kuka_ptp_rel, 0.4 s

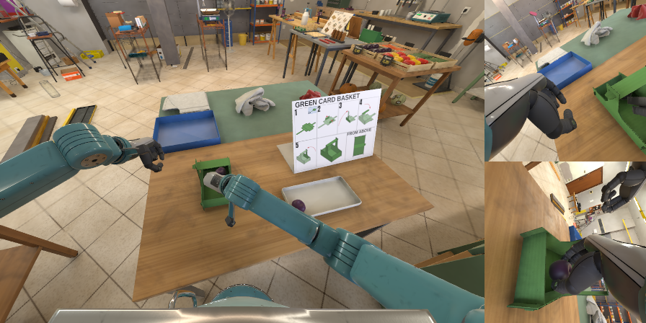R joints 36 5 -60 100 3 -63 -3, 472 83 887, 48 -8 -87, 43 89 16, 37, tips 15 19 124, 21 72 125, 4 70 125. L joints 47 64 -45 125 46 -72 71, 483 259 994, 6 -27 -96, -98 -21 0, 7, tips 17 -31 107, 18 -63 108, 6 -44 75. Torso joints 335. Base. Head 0 48. Camera 137 0 1389, 67 0 -74, 0 -100 0

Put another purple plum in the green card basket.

R: PTP_REL {A1 1.17, A2 -1.83, A3 0.14, A4 -10.11, A5 0.59, A6 7.71, A7 -0.88}
R: GRIP(22.4)
R: SET_thumb({thumb_x 0.2, thumb_y -2.9, thumb_z -0.6})
R: SET_index({index_x 0.4, index_y 1.5, index_z 0.6})
L: GRIP(6.3)
